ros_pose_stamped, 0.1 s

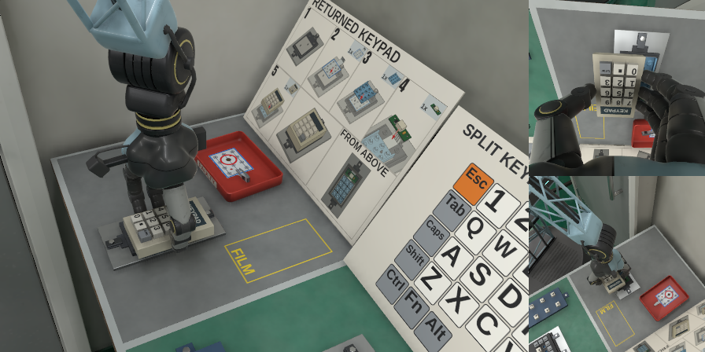R 608 -44 67, 0 0 -100, 46 89 0, 70, tips 0 -47 176, 30 46 178, 0 46 178, -30 46 178. Camera 178 -491 661, 65 42 -64, 57 -82 5
pose: {position: {x: 0.6084, y: -0.0444, z: 0.0670}, orientation: {x: 0.239, y: 0.971, z: 0.000, w: 0.002}}
gripper: {position: 0.0697}
thumb: {thumb_x: 0.0000, thumb_y: -0.0468, thumb_z: 0.1756}
index: {index_x: 0.0303, index_y: 0.0463, index_z: 0.1781}
middle: {middle_x: 0.0000, middle_y: 0.0462, middle_z: 0.1782}
ring: {ring_x: -0.0303, ring_y: 0.0461, ring_z: 0.1781}

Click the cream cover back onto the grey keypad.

pose: {position: {x: 0.6245, y: -0.0134, z: 0.0638}, orientation: {x: 0.239, y: 0.971, z: 0.000, w: 0.002}}
gripper: {position: 0.0552}
thumb: {thumb_x: 0.0000, thumb_y: -0.0167, thumb_z: 0.1685}
index: {index_x: 0.0303, index_y: 0.0291, index_z: 0.1759}
middle: {middle_x: 0.0000, middle_y: 0.0280, middle_z: 0.1760}
ring: {ring_x: -0.0303, ring_y: 0.0289, ring_z: 0.1759}
